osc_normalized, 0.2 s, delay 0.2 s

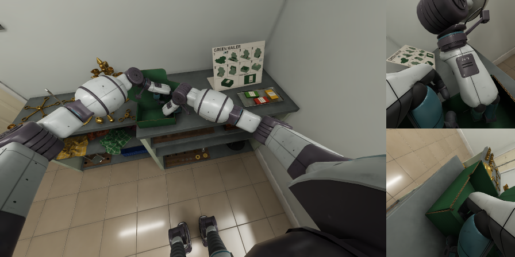R 733 -33 18, 39 -24 -89, 8 97 -23, 2, tips 25 42 132, 28 69 133, 8 60 85. L 777 -4 94, 10 -13 -99, -2 99 -13, 16, tips 24 -33 133, 26 -84 135, 9 -55 93. Base. Camera 146 -17 693, 54 -13 -83, -24 -97 0

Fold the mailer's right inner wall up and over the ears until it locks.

[-0.002, -0.002, -0.001, 0.000, 0.000, 0.000, 1.00, 0.000, -0.013, 0.000, 0.000, 0.012, 0.000, 0.000, 0.000, 0.000, 0.000, 0.000, 0.000, 0.000, 0.000, 0.000, 0.73, 0.000, 0.000, 0.000, 0.000, 0.000, 0.000, 0.000, 0.000, 0.000, 0.000, 0.000, 0.000]
